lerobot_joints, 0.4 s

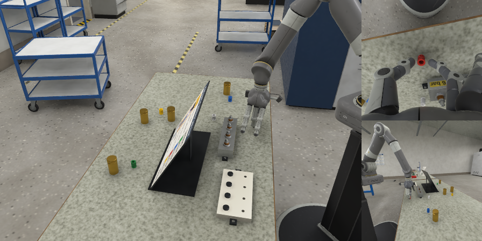R joints 67 35 7 122 -16 28 -96, 281 -388 36, 0 0 -100, 81 59 0, 33, tips 0 -29 176, 30 124 157, 0 27 178, -30 125 157. Torso joints 856. Base. Camera 1185 576 854, -39 -75 -54, -88 47 -2
{"j1.pos": 66.5, "j2.pos": 34.8, "j3.pos": 6.7, "j4.pos": 121.8, "j5.pos": -15.9, "j6.pos": 27.6, "j7.pos": -96.2, "grip.pos": 21, "thumb_x.pos": 0.0, "thumb_y.pos": -28.8, "thumb_z.pos": 175.7, "index_x.pos": 30.3, "index_y.pos": 124.3, "index_z.pos": 157.1, "middle_x.pos": 0.0, "middle_y.pos": 27.0, "middle_z.pos": 178.3, "ring_x.pos": -30.3, "ring_y.pos": 124.5, "ring_z.pos": 157.2, "t1.pos": 856.1, "forward.pos": 0.0, "left.pos": 0.0, "turn_left.pos": 0.0}

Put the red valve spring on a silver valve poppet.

{"j1.pos": 66.3, "j2.pos": 35.6, "j3.pos": 6.5, "j4.pos": 121.7, "j5.pos": -15.8, "j6.pos": 26.6, "j7.pos": -95.7, "grip.pos": 22, "thumb_x.pos": 0.0, "thumb_y.pos": -28.7, "thumb_z.pos": 175.6, "index_x.pos": 30.3, "index_y.pos": 124.3, "index_z.pos": 157.0, "middle_x.pos": 0.0, "middle_y.pos": 26.3, "middle_z.pos": 178.1, "ring_x.pos": -30.3, "ring_y.pos": 124.0, "ring_z.pos": 157.4, "t1.pos": 856.1, "forward.pos": -0.1, "left.pos": 0.0, "turn_left.pos": 0.0}
